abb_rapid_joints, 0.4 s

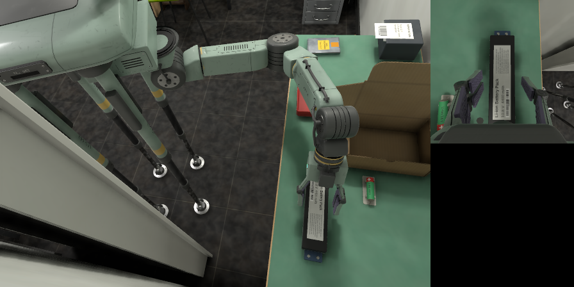R joints -1 87 72 93 -95 -84 17, 578 -473 60, -14 -41 -90, -95 32 0, 76. Torso joints 584. Base. Camera 405 -679 813, -8 50 -86, 98 -12 -17
MoveAbsJ [-0.7,86.5,72.1,93.0,-95.1,-83.6,16.7], vmax, fine, tool0;
g_MoveTo 76.0;
Set_torso [584.1];
Set_base [0.0,0.0,0.0];

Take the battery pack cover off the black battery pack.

MoveAbsJ [-1.1,84.3,73.5,94.1,-92.9,-82.1,16.8], vmax, fine, tool0;
Set_base [0.0,0.1,0.0];
